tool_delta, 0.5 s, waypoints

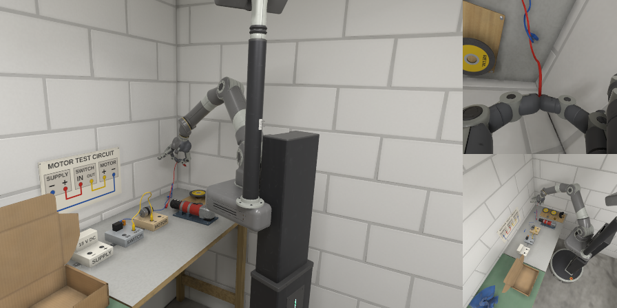R -309 451 1765, -26 88 40, -93 -34 12, 0, tips 0 -11 159, 30 103 173, 0 7 162, -30 95 176. Base. Camera 1561, 1 22 98, 100 -3 0

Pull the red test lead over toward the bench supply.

R560549425499506501500t500519486i500505497m500469474r500500500 B500500500
